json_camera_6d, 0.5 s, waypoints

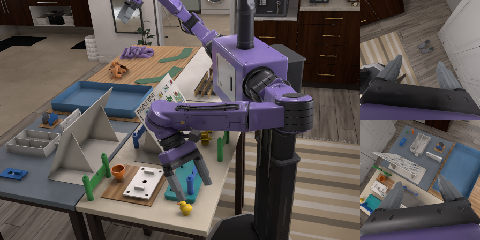R -265 -470 1651, -52 82 23, -34 -44 83, 80. L 38 182 945, 41 91 1, -78 36 -52, 80. Base. Camera 963, -7 -86 -50
{"right": {"position": [-0.265, -0.470, 1.651], "rotation": [-0.783, -0.352, -0.513, -0.344, -0.443, 0.828], "gripper": 0.080}, "left": {"position": [0.038, 0.182, 0.945], "rotation": [0.478, -0.208, -0.854, -0.775, 0.357, -0.521], "gripper": 0.080}, "base": [0.000, 0.000, 0.000]}

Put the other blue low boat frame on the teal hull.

{"right": {"position": [-0.241, -0.379, 1.629], "rotation": [-0.768, -0.235, -0.596, -0.481, -0.403, 0.779], "gripper": 0.080}, "left": {"position": [0.039, 0.181, 0.945], "rotation": [0.471, -0.214, -0.856, -0.774, 0.365, -0.517], "gripper": 0.080}, "base": [0.000, 0.000, 0.000]}
